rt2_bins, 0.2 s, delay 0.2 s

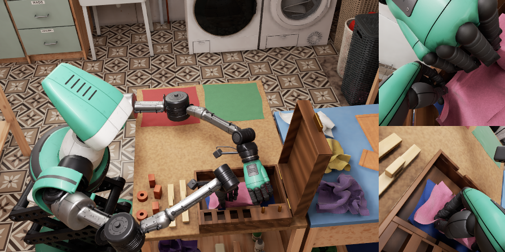R 637 -106 40, 12 -18 -98, -22 95 -21, 0, tips 15 42 125, 21 53 126, 4 49 125, -13 48 122, -28 49 109. L 753 -73 37, 33 -13 -93, -17 96 -20, 0, tips 21 -57 121, 21 -68 126, 5 -41 122, -13 -50 122, -28 -52 110. Base. Camera 710 -892 1171, -15 70 -70, 98 18 -4

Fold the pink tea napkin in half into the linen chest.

0 128 130 129 128 128 128 180 128 121 128 128 135 128 128 132 127 129 129 128 128 131 128 128 130 129 128 128 128 188 127 137 128 128 126 128 128 122 128 128 126 128 129 127 128 128 128 128
